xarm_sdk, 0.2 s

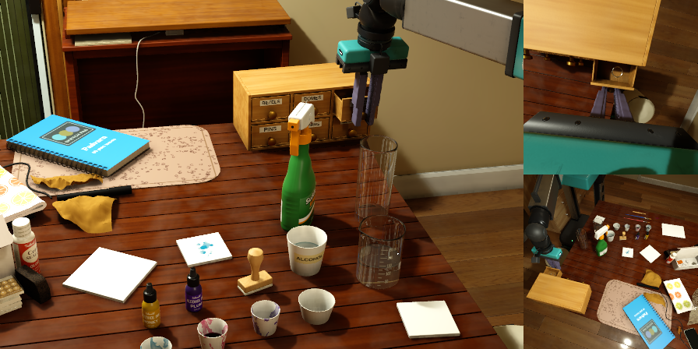R 769 265 81, 11 1 -99, 6 -100 0, 16. Camera -578 764 750, 85 -18 -49, -20 -98 2
arm.set_servo_cartesian([768.6, 265.0, 80.7, -179.8, -6.1, 3.6])
arm.set_gripper_position(105)

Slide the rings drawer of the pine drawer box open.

arm.set_servo_cartesian([740.4, 262.4, 80.6, -179.8, -6.0, 3.6])
arm.set_gripper_position(3)
